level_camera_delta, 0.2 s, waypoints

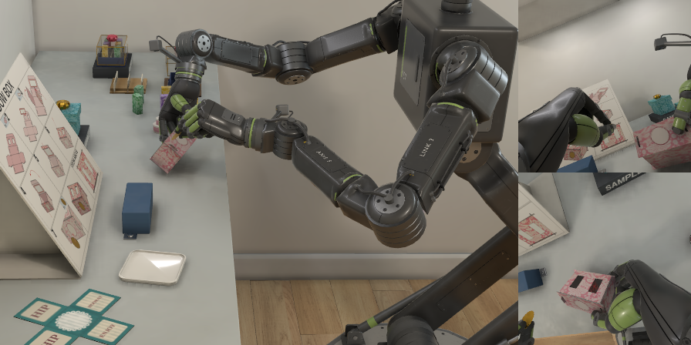R -141 695 1729, 30 48 -82, -60 77 23, 32, tips 15 20 124, 15 89 125, 6 45 63, -10 43 56, -22 42 51. L -130 634 1613, -79 54 28, 58 81 6, 0, tips 17 -43 124, 16 -53 125, 6 -45 63, -10 -43 56, -22 -42 51. Base. Camera 1576, 1 41 91, 100 -4 0

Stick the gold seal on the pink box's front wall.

R498499499498503491485t501510498i500490500m500499500r500500500l500500501 L507500517504505501500t502490496i501509496m500500500r500500500l501501501 B500500500
